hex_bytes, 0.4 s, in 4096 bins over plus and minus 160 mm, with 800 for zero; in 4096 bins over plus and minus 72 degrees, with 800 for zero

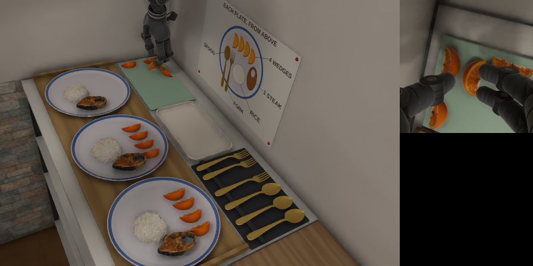R -75 712 1211, -1 97 25, 66 19 -73, 26, tips 0 -25 177, 15 24 178, -15 24 178. Base. Camera 771, 8 66 75, 99 -12 0

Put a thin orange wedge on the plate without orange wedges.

7B98348E27F0813817E888008518008007AF8028007AC802800800800
